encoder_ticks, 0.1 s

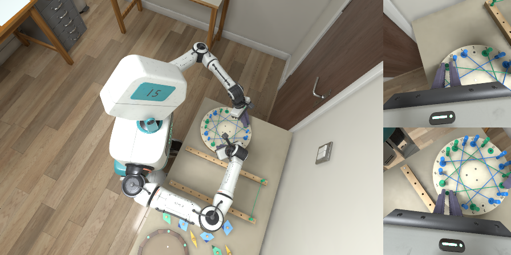R joints 95 20 -101 93 -68 65 127, 407 38 55, -19 35 -92, 87 50 1, 12. L joints 72 56 -76 109 67 -62 24, 553 200 54, 47 -26 -85, -50 -86 -1, 13. Torso joints 295. Base. Camera 235 -307 1184, 0 36 -93, 99 11 5
3124,2274,904,3107,1276,2792,3491,12,2869,2689,1178,3290,2809,1339,2324,13,295,0,0,2048

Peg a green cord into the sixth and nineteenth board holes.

3125,2274,903,3108,1273,2791,3493,26,2870,2689,1178,3290,2812,1335,2324,29,295,0,0,2048
